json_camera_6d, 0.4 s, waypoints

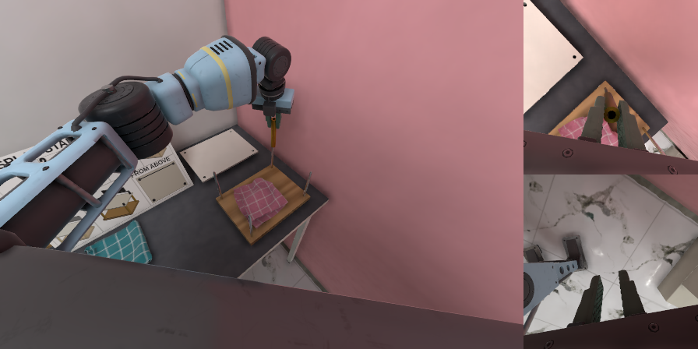R 313 666 598, 1 64 77, 99 11 -10, 22. L 39 -164 604, 10 44 89, 96 20 -20, 17. Base. Head 8 50. Camera 1389, 0 -64 -77
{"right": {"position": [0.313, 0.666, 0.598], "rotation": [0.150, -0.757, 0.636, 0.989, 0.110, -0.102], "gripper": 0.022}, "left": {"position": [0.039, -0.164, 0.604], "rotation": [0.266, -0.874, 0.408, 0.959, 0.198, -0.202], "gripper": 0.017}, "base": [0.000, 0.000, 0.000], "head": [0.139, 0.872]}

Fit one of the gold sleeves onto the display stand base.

{"right": {"position": [0.312, 0.666, 0.598], "rotation": [0.150, -0.757, 0.636, 0.989, 0.110, -0.102], "gripper": 0.022}, "left": {"position": [0.039, -0.159, 0.610], "rotation": [0.267, -0.874, 0.406, 0.959, 0.200, -0.199], "gripper": 0.000}, "base": [0.000, 0.000, 0.000], "head": [0.139, 0.870]}
